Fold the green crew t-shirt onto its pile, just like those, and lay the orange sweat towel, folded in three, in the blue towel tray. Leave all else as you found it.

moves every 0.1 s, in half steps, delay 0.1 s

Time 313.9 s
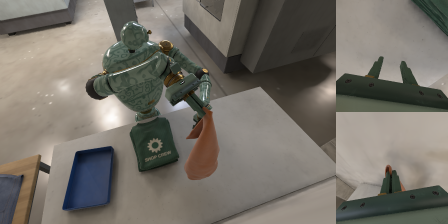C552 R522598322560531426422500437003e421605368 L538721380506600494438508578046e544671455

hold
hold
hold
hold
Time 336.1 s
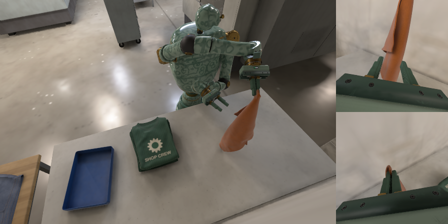C552 R586630368492540409400500509003e520603434 L571683395560506421420500439047e591710476

R499498501 L529496459497496500500
L522496469500498500497
L518498479500500500496
L517498483500500500500
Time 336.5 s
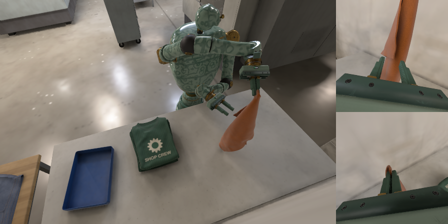C552 R586630368492540409400500509003e520603434 L576682387563505422422500437039e594707471

L518498481
L518498479
L520498477
L518498481
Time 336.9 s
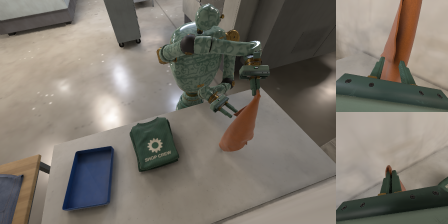C552 R586630368492540409400500509003e520603434 L580682382563505423422500437039e597705470

L514498486
L507498493
hold
hold
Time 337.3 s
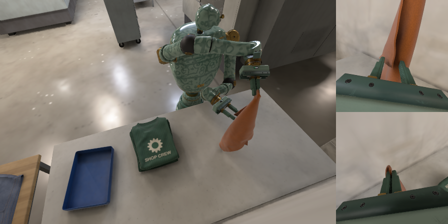C552 R586630368492540409400500509003e520603434 L583682379563505422422500437039e599704468

hold
hold
hold
hold
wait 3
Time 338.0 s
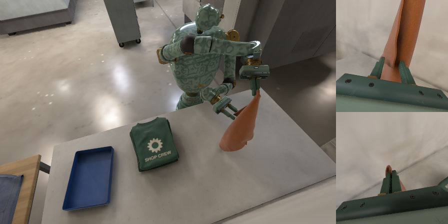C552 R586630368492540409400500509003e520603434 L583682379563505422422500437039e599704468

hold
hold
L501500499500500500496
L503500497
L503498497500500500496
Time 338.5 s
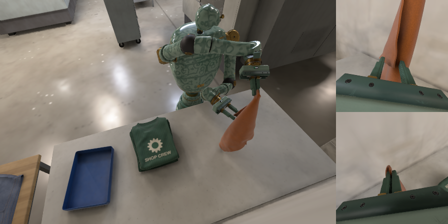C552 R586630368492540409400500509003e520603434 L583682379563505422422500437038e599704468

L500498500500500500496
L500500503500500500496
L500500503500500500496
L500498500500500500496
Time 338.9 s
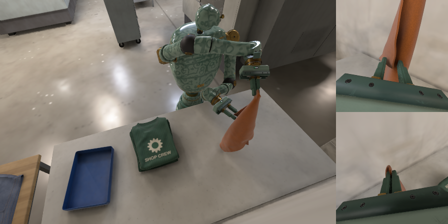C552 R586630368492540409400500509003e520603434 L583682379563505422422500437030e599704468

L500498500500500500496
L499498501500500500496
L499500501500500500496
L499500501500500500496
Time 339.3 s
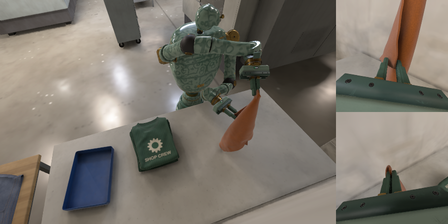C552 R586630368492540409400500509003e520603434 L583682379563505422422500437022e599704468

L501500501500500500496
L501498501500500500496
L499498501500500500496
L499498501500500500496
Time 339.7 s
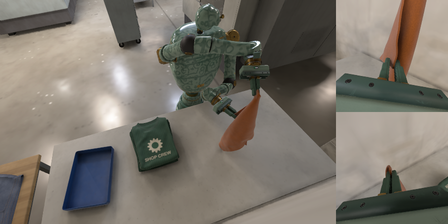C552 R586630368492540409400500509003e520603434 L583682379563505422422500437014e599704468

L499498501500500500497
hold
L500500500500500500497
hold
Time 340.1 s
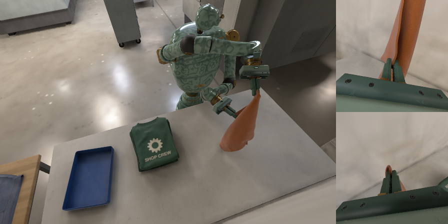C552 R586630368492540409400500509003e520603434 L583682379563506422422500437006e599704468

hold
L500498503
hold
L500498500500500500506
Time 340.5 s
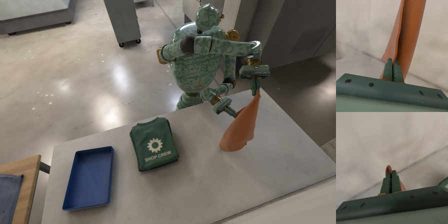C552 R586630368492540409400500509003e520603434 L583682379563505422422500437003e599704468

L500498500
hold
hold
hold
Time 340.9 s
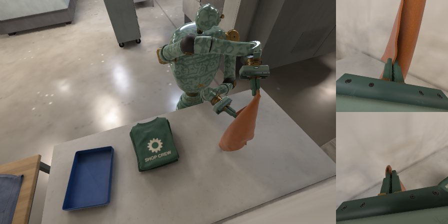C552 R586630368492540409400500509003e520603434 L583682379563506422422500437003e599704468

hold
hold
hold
hold
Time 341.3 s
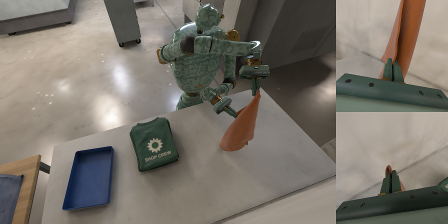C552 R586630368492540409400500509003e520603434 L583682379563506422422500437003e599704468

hold
hold
hold
hold
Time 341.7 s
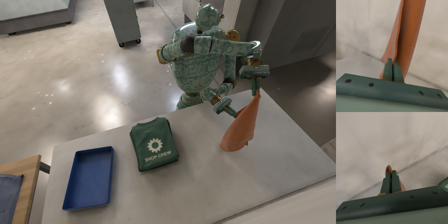C552 R586630368492540409400500509003e520603434 L583682379563506422422500437003e599704468

hold
hold
hold
hold
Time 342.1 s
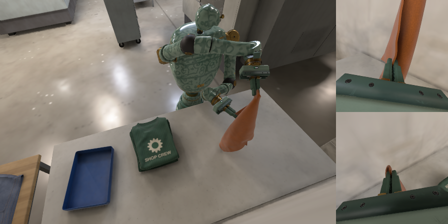C552 R586630368492540409400500509003e520603434 L583682379563506422422500437003e599704468

hold
hold
hold
hold
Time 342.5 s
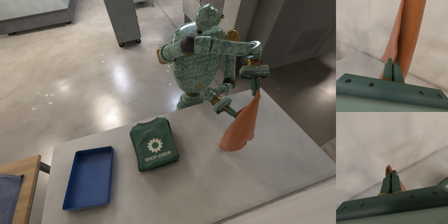C552 R586630368492540409400500509003e520603434 L583682379563506422422500437003e599704468

hold
R490498499499488499500 L510490501504512501500e533498498
R482498496496476499500 L520480503511524503500e559500502
R476496496496472499500 L523476503516530501500e565498505
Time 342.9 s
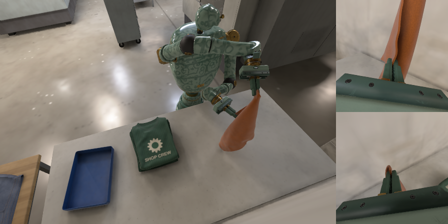C552 R586630368495540408400500505003e518602433 L584681379560507421420501440003e601704468

R477498497497472500500 L523476503516530501500e559496505
R479498496497470500500 L523476503514530503500e558494504
R479498496496470499500 L523476505514530503500e557490502
R477498497496470499500 L523476505516528504500e555486504
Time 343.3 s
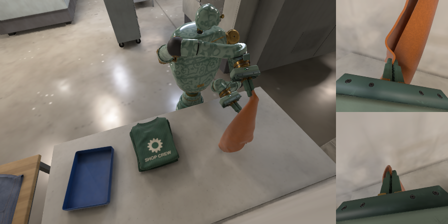C552 R581630367515537409401500484003e501601427 L589676379541517410409505459003e615703469

R477496497496470499500 L521474504516528504500
R477498497496470499500 L523474505514530503500
R477500497496470499500 L521476507514530503500
R479498499496470499500 L521478507514530503500
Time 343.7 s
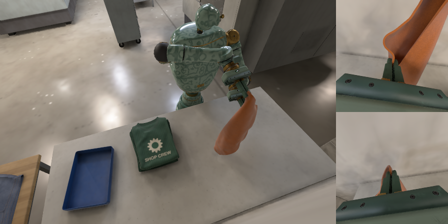C552 R576630366535535413407500463003e485605422 L594671381521528406402506480003e626700470

R477498500496470499500 L521476507514530503500
R477498500496470499500 L523476508517530503500
R476498499496470499500 L521474507516530501500
R482498499497470497500 L516470504516528496500
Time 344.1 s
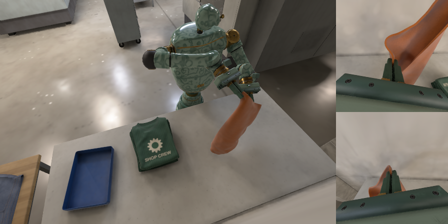C552 R572630366553532422417500444003e471612420 L598667382500539408400506503003e636694471

R487500499499472496500e451528502 L510466501514526489500
R489500500497472494500e460524503 L510464499513526484500
R489500500497472494500 L508464500513526484500
R489500500497470494500 L510464501514526483500
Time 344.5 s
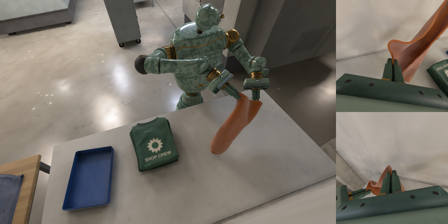C552 R568630366570529434431501427003e460618420 L601660382485549414403512523003e643684469

R489500500499470496500 L510464501513526482500
R487502502499472496500 L510464501511526483500
R487500502497472494500 L510464501513524484500
R487500502497472494500 L511462500514524483500
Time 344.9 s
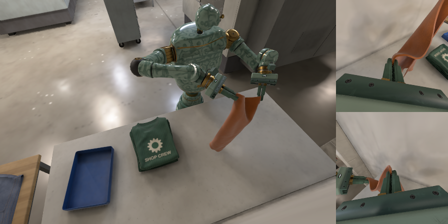C552 R566631366583526450448502415003e454621421 L603653382476559423412521543003e647672465

R487500499497472494500 L510464501514526483500
R487500502499470496500 L510464501513526484500
R486500503497470494500 L511464500511526483500
R486500506497470494500 L511464503511524483500
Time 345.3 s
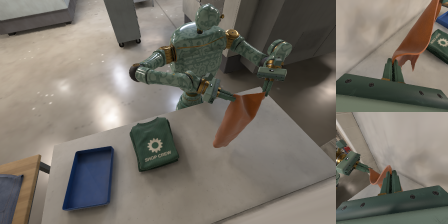C552 R563631365592522467466502406003e451631419 L606645382471570434425525561003e647659462

R486500506497470494500 L511464503511524483500
R487500504497470494500 L511464503514524483500
R486500503497472494500 L513464501514526483500
R484502502497472494500 L514464503511524483500
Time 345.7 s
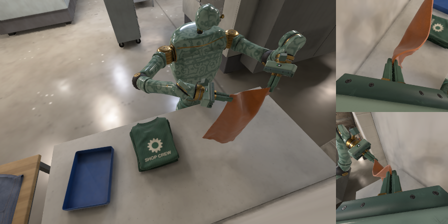C552 R560631366598517488487502401003e453643416 L608638382469579447441527576003e644646459

R486500503496474496500 L511464503510522484500
R492500503497482497500 L509476503507514490500
hold
hold
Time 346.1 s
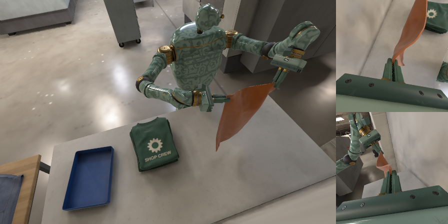C552 R557631366599514505505500400003e457646414 L611631382470586459456526586003e638633457

R500498503
hold
hold
hold
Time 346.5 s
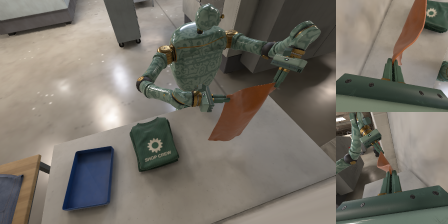C552 R557631366599514505505500400003e457646414 L611631382470586459456526586003e638633457

hold
R497498503
hold
hold
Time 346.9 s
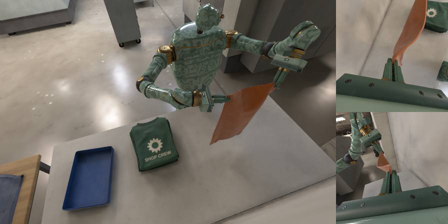C552 R557631366599514505505500400003e457646414 L611631382470586459456526586003e638633457

hold
R501500501
hold
hold
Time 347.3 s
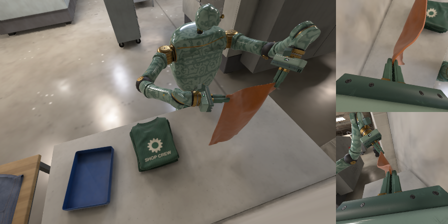C552 R557631366599514505505500400003e457646414 L611631382470586459456526586003e638633457

hold
hold
hold
hold
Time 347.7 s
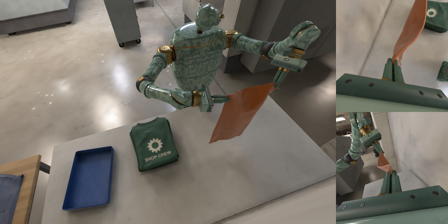C552 R557631366599514505505500400003e457646414 L611631382470586459456526586003e638633457

hold
hold
hold
hold
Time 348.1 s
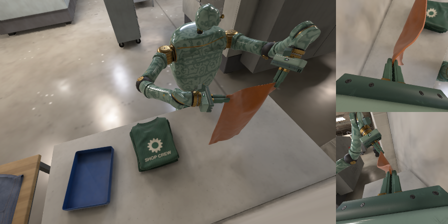C552 R557631366599514505505500400003e457646414 L611631382470586459456526586003e638633457

hold
hold
hold
hold
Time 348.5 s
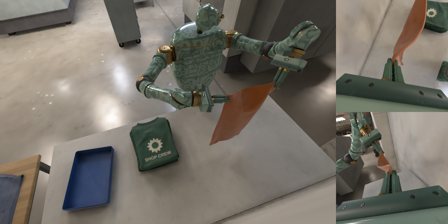C552 R557631366599514505505500400003e457646414 L611631382470586459456526586003e638633457

hold
hold
hold
hold
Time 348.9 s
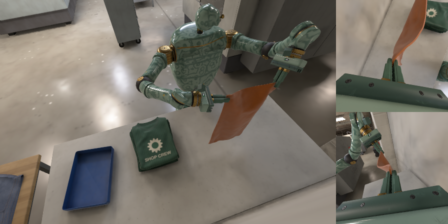C552 R557631366599514505505500400003e457646414 L611631382470586459456526586003e638633457

hold
hold
hold
hold
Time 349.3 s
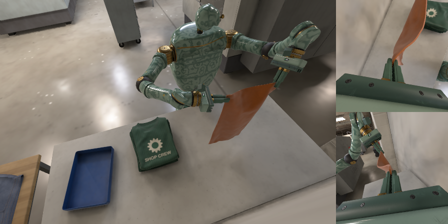C552 R557631366599514505505500400003e457646414 L611631382470586459456526586003e638633457

hold
hold
hold
hold
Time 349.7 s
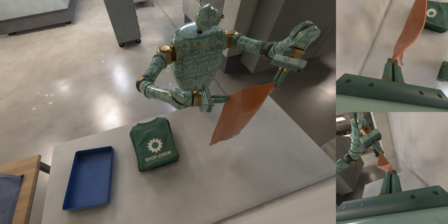C552 R557631366599514505505500400003e457646414 L611631382470586459456526586003e638633457

hold
hold
hold
hold
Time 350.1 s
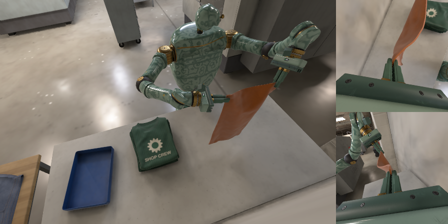C552 R557631366599514505505500400003e457646414 L611631382470586459456526586003e638633457

hold
R501502496 L504502496497502497500
R506506489 L510506490496504496500
R507508482 L513510484494506494500
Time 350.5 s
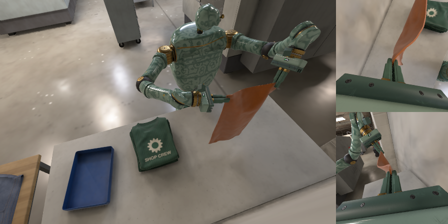C552 R557631366599514505505500400003e457646414 L612631382471586458457527586003e638634457

R510510479 L515512481493506493500
R510512476500500503500 L518512479490506493500
R508512474 L520510477490506493500
R510510473 L521512476489506492500
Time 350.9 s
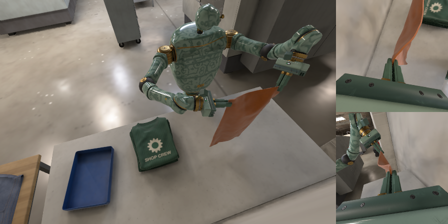C552 R559634361599515505505500400003e462647412 L615634378473585455462533586003e637636456

R510512473 L520514477489506492500
R510514473499500501500 L520514477489506492500
R511514474 L520512477490504493500
R510512476500500503500 L518512479490504493500
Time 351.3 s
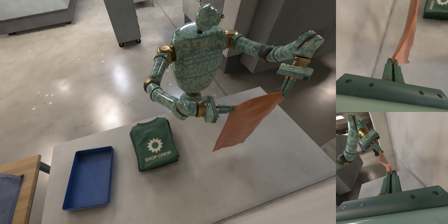C552 R561637355599516505505500400003e469646411 L619637372475583450468542585003e636638455

R508510477 L517510480490506493500
R507508482 L514508483491504494500
R506508489 L510508490494504494500
R497514509499500501500 L501514510497502497500
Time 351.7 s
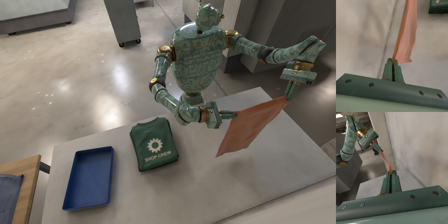C552 R563640350598517506506500400003e476646409 L623640368477581446473548583003e636640455

R490520530500498503500 L493520530500500500500
R485522541500498503500 L489522543
R485524544 L488522544503500500500
R486524543500496503500 L489524543e523538514
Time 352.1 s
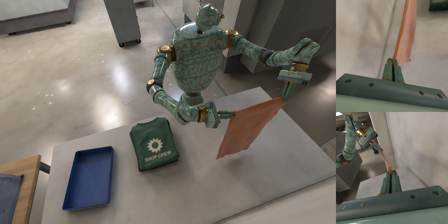C552 R562644354598519506506500400003e470649410 L622644372478580445474550583003e641647457

R488524541 L488526541504500501500
R488526541500496503500e459508513 L486526543
R486526543 L488526544504502501500
R486528543499496504500 L488530544504502501500
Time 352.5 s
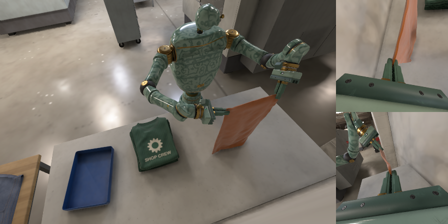C552 R559649363598520507507500400003e460652413 L619649381477581446474548584003e646655461

R489532543499496504500 L488532544504500501500
R488534541497496506500 L489534543507500501500
R488534541497498506500 L489534543
R488534541497498506500 L486534543504500501500
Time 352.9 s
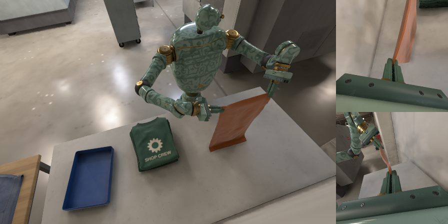C552 R557656371597523509509499400003e452655416 L617656389477582449474546585003e652661466

R488532541499496504500 L486534543506500503500
R488534541499496504500 L488534541
R488534541497498506500 L489534543506500500500
R488534541499498507500 L489534543506500500500e513522524
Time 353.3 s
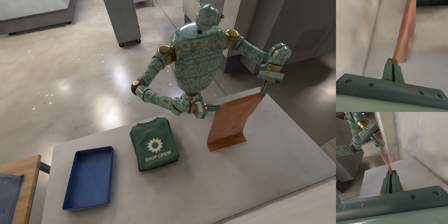C552 R554664380596527510511498401003e446657420 L614664398476584451473543586003e656666472

R488534541499496507500 L488534541507502501500
R488534541497496506500 L488534541
R488534541499498504500 L488534541504500501500
R488532541499498504500 L488534541504500501500
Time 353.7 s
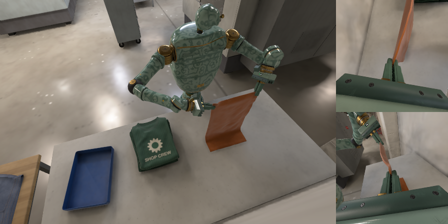C552 R551671389594531511512497401003e440658424 L611671407475585454473540588003e659670477

R488534541497498506500 L488534541507500501500
R488536541497496506500 L488534541
R489534543497496506500 L488532541504502501500e509522525
R488534541497498506500 L488532541504502501500e507524524
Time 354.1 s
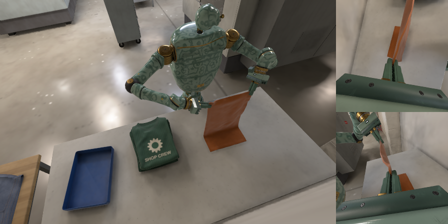C552 R549679397593535512514496401003e435659428 L609679415474586456472537589003e662674483

R488534541500498506500 L488534541506500503500e509520525
R488534541500498506500 L488534541507500501500e510514527
R488534541497496506500 L488534541e507516527
R488534541497496506500 L488534541504500501500e506518528
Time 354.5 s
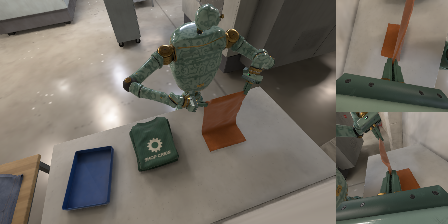C552 R546686406592538512515495401003e431660432 L606686424473587459472533590003e664679489

R489534540497498506500 L488534541504500501500e506520528
R489534540497498506500 L489534540506500500500e504518527
R488534541499496504500 L490534541506500500500
R488534541500496506500 L488534541504500501500
